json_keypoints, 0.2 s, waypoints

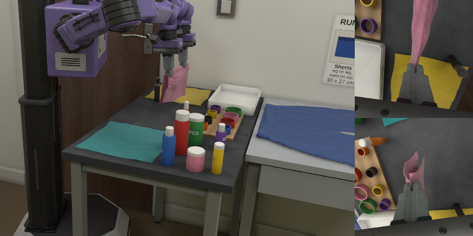R 393 -147 180, 10 -3 -99, -93 34 -10, 3. L 451 16 179, 10 -4 -99, -94 33 -10, 2. Base. Camera 356 -1542 517, 5 94 -34, 100 -3 7
{"right": {"points": [380.5, -143.0, 298.9, 403.0, -150.5, 180.7, 382.0, -142.8, 178.3]}, "left": {"points": [439.5, 20.5, 298.5, 440.7, 19.9, 178.0, 461.3, 12.6, 180.3]}, "base": [0.0, 0.0, 0.000]}

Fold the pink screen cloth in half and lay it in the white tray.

{"right": {"points": [417.6, -122.7, 301.5, 446.8, -132.3, 185.1, 427.6, -125.5, 181.5]}, "left": {"points": [475.6, 40.8, 301.7, 484.2, 38.5, 181.6, 503.6, 31.7, 185.0]}, "base": [-0.1, 0.0, 0.000]}
